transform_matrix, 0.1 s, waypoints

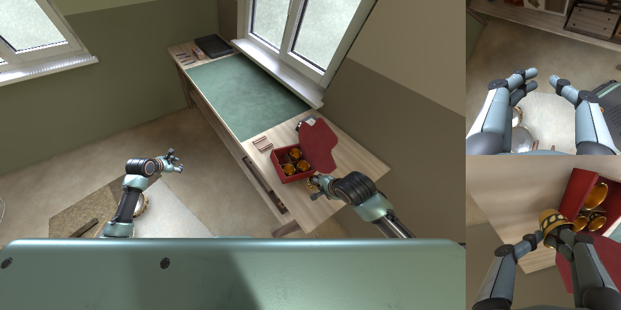R 359 -361 125, 36 -15 -92, 83 49 25, 0, tips 0 -7 144, 12 11 147, -12 9 146. L 505 272 62, 53 -19 -83, -61 -77 -21, 17, tips 0 18 146, 12 -17 147, -12 -17 147. Base. Head 0 57. Camera 128 -7 739, 53 0 -85, 0 -100 0
right matrix: -0.413 0.835 0.364 0.359 0.858 0.491 -0.152 -0.361 -0.305 0.250 -0.919 0.125; gripper: 0.000; thumb: 0.000 -0.007 0.144; index: 0.012 0.011 0.147; middle: -0.012 0.009 0.146
left matrix: 0.595 -0.605 0.529 0.505 -0.613 -0.767 -0.189 0.272 0.520 -0.212 -0.827 0.062; gripper: 0.017; thumb: 0.000 0.018 0.146; index: 0.012 -0.017 0.147; middle: -0.012 -0.017 0.147
base: 0.000 0.000 0.000
head: 0.001 1.001

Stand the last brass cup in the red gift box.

right matrix: -0.572 0.715 0.401 0.413 0.759 0.647 -0.070 -0.330 -0.310 0.264 -0.913 0.142; gripper: 0.001; thumb: 0.000 0.014 0.132; index: 0.012 -0.009 0.137; middle: -0.012 -0.008 0.138
left matrix: 0.593 -0.608 0.528 0.506 -0.615 -0.765 -0.190 0.273 0.520 -0.212 -0.827 0.062; middle: -0.012 -0.016 0.147
head: -0.006 1.003
